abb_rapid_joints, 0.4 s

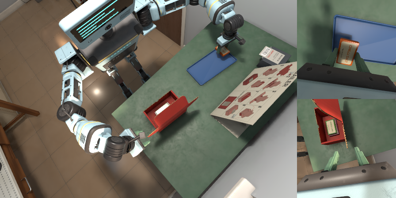R joints 131 26 -85 53 115 -92 -60, 652 -172 211, -1 43 -90, 100 1 0, 50. L joints 129 77 -98 87 92 -91 4, 486 545 71, 1 0 -100, -11 -99 0, 51. Torso joints 367. Base. Camera 797 -93 966, -36 7 -93, 58 80 -16
T_ROB_R: MoveAbsJ [131.4,26.2,-85.0,52.8,115.2,-92.0,-60.1], vmax, fine, tool0;
T_ROB_R: g_MoveTo 50.0;
T_ROB_L: MoveAbsJ [129.0,76.7,-97.6,87.0,91.8,-90.7,4.0], vmax, fine, tool0;
T_ROB_L: g_MoveTo 51.3;
Set_torso [367.3];
Set_base [0.0,0.0,0.0];

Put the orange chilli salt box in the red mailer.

T_ROB_R: MoveAbsJ [131.3,26.2,-85.0,52.8,115.2,-92.0,-60.1], vmax, fine, tool0;
T_ROB_L: MoveAbsJ [129.7,76.0,-96.9,87.8,92.0,-92.3,3.3], vmax, fine, tool0;
T_ROB_L: g_MoveTo 46.7;
